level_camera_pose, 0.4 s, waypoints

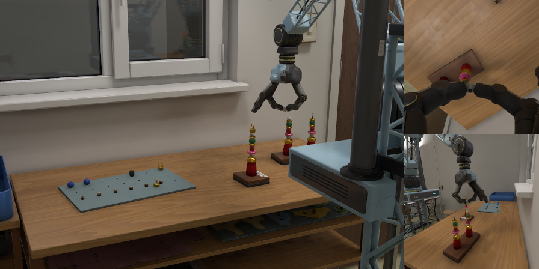R 308 418 1906, -1 100 0, -95 -1 31, 9, tips 0 -19 158, 30 106 170, 0 13 160, -30 107 170. Base. Camera 629, 0 26 97, 100 0 0
R577605727499600500405499531009t500500500i500500500m500500500r500500500 B500500500

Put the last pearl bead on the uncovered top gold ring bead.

R607601742500600500413500550000t500502499m500496498r500499500
